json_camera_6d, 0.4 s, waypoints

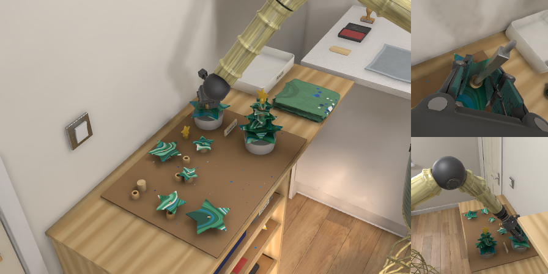R 7 -138 1762, -12 8 99, 98 -15 13, 36. Camera 1151, -3 -76 -65
{"arm": {"position": [0.007, -0.138, 1.762], "rotation": [-0.162, -0.985, 0.064, 0.979, -0.153, 0.132], "gripper": 0.036}}

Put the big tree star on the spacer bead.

{"arm": {"position": [0.012, -0.138, 1.725], "rotation": [-0.162, -0.985, 0.064, 0.979, -0.153, 0.132], "gripper": 0.036}}
